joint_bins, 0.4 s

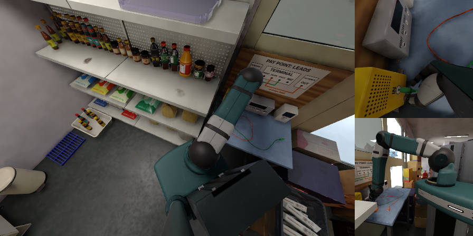R joints 63 63 105 -31 117, 357 -533 43, 82 -42 -40, -57 -45 -68, 13, tips 15 27 124, 15 67 125, 7 43 74. Torso joints 731. Base. Camera 0 142 867, 46 -23 -86, -45 -89 0

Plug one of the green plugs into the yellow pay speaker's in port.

128 128 128 128 128 12 128 133 128 128 124 128 128 128 128 128 128 128 128
